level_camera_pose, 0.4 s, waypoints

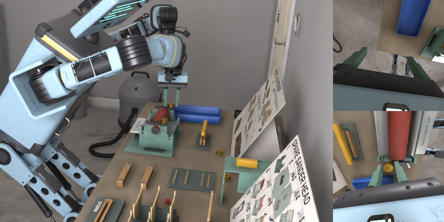R 45 623 1597, -1 100 1, -100 -1 -3, 33. L 21 541 1866, 0 100 0, -18 0 -98, 110. Base. Camera 752, 2 38 92, 100 -4 0
R511656649499600501400499497033 L505635717500600500482500402110 B500500500

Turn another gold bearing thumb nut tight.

R511656649499600501439500421033
